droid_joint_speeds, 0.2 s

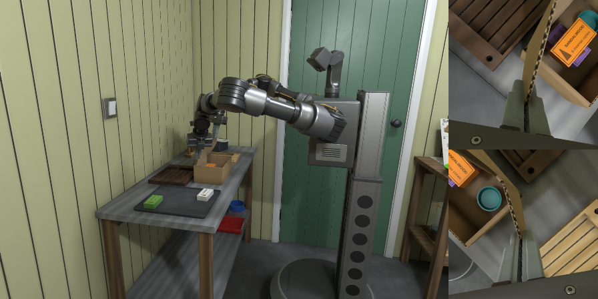R joints 113 18 -111 74 -67 24 -93, 648 -145 192, 13 19 -97, 90 -44 3, 2. L joints 112 31 -117 94 -47 13 -80, 629 165 159, 26 -36 -89, -85 -53 -3, 2. Torso joints 660. Base. Camera 148 1344 522, 28 -93 -25, -96 -29 0

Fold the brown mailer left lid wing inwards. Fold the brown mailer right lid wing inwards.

[-0.04, 0.09, 0.22, 0.37, -0.10, -0.40, 0.92, 1.00, 0.00, -0.01, 0.13, 0.42, -0.17, -0.60, 0.96, 1.00, 0.000, 0.000, 0.000, 0.00]
